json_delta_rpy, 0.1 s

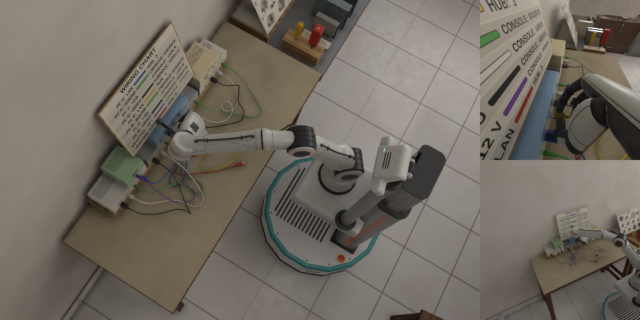R 717 239 118, 47 3 -88, -15 -98 -11, 0, tips 21 51 154, 31 79 158, 10 64 89, -14 61 80, -31 59 72. Base. Camera 186 834 1973, 13 -31 -94, -85 -52 6

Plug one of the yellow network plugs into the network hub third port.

{"arm": {"position": {"x": 2.3, "y": 0.5, "z": 0.3}, "rotation": {"roll": -0.2, "pitch": 0.0, "yaw": -0.4}, "thumb": {"thumb_x": 1.0, "thumb_y": 3.0, "thumb_z": -2.5}, "index": {"index_x": 1.0, "index_y": -3.4, "index_z": -3.0}}}
